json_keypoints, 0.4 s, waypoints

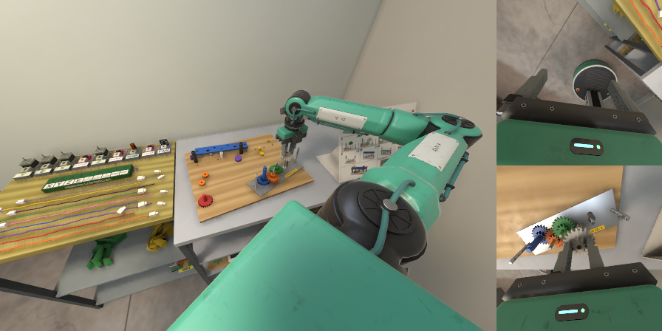R 367 -558 141, 0 0 -100, -33 -95 0, 27. L 534 299 267, 0 0 -100, 0 -100 0, 110. Base. Head -46 44. Camera 110 -60 583, 50 -51 -70, -72 -70 0
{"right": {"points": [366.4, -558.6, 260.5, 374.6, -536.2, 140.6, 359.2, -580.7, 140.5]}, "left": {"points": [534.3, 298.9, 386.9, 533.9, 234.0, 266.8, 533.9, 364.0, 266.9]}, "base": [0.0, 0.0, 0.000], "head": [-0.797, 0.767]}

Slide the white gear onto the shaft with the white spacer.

{"right": {"points": [364.6, -560.6, 249.2, 371.1, -543.1, 129.2, 359.0, -578.2, 129.1]}, "left": {"points": [534.7, 298.8, 386.8, 534.5, 233.8, 266.8, 534.5, 363.8, 266.8]}}
